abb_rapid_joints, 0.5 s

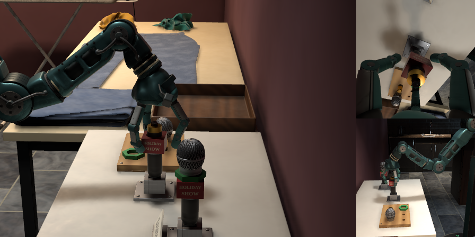R joints 16 32 95 -11 -88 -167, 564 -162 127, 0 0 -100, -84 54 0, 73, tips 0 -44 153, 39 22 152, -39 22 152. Torso joints 662. Base. Camera 157 -1304 605, 35 87 -33, 93 -37 1
MoveAbsJ [16.1,32.4,94.8,-10.9,-88.4,-166.9], vmax, fine, tool0;
g_MoveTo 72.7;
Set_thumb [0.0,-44.4,152.5];
Set_index [38.8,22.4,152.3];
Set_middle [-38.7,22.4,152.0];
Set_torso [661.6];
Set_base [0.0,0.0,0.0];

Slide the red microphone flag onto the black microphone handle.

MoveAbsJ [13.3,34.5,91.6,-24.7,-93.1,-149.3], vmax, fine, tool0;
g_MoveTo 72.3;
Set_thumb [0.0,-44.0,152.3];
Set_index [39.0,22.2,152.3];
Set_middle [-38.4,22.5,152.0];
